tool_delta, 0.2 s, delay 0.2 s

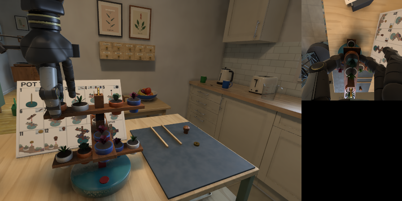R -239 138 377, -2 100 4, -39 -4 92, 39, tips 0 -33 176, 30 98 175, 0 30 178, -30 97 175. Camera 399, 2 29 96, 100 -5 0

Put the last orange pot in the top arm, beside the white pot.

R499501504500500501485t500504499i500506497m500494499r500506497
